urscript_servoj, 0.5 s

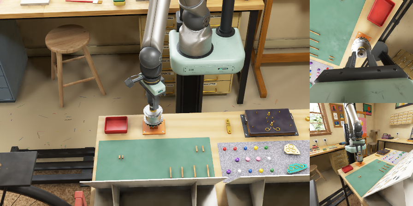R joints 44 20 20 119 -10 42 -139, 421 -192 138, -1 0 -100, -85 -53 0, 32. Torso joints 531. Base. Camera 1534 -172 1266, -70 -1 -71, 2 100 -3
servoj([0.7718, 0.3539, 0.3554, 2.0826, -0.1812, 0.7400, -2.4251])
rq_move(181)
set_torso([0.531])
set_base([0.000, 0.000, 0.0000])

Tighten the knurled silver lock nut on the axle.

servoj([0.8104, 0.3550, 0.3979, 2.0884, -0.2013, 0.7357, -2.6055])
rq_move(255)
